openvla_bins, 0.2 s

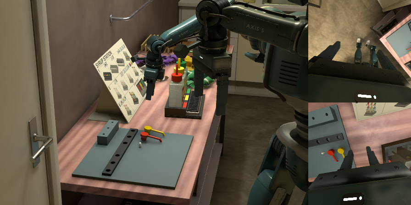R -16 -31 1993, -12 91 41, 21 -38 90, 40. L 128 -5 1166, 0 92 39, -33 -37 87, 110. Base. Camera 884, 0 -92 -39

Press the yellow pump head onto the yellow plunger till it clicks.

126 157 106 128 128 131 92 128 128 128 128 128 128 255 128 128 128
